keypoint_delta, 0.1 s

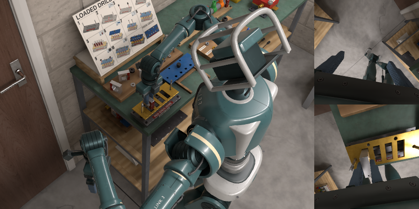R 12 1180 938, 0 100 -1, 69 1 72, 19. L -154 1100 544, 0 100 0, 19 0 98, 110. Base. Camera 1286, 3 79 61, 100 -4 0

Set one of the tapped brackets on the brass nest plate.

R500502500507500506493500492 L500500500 B500500500
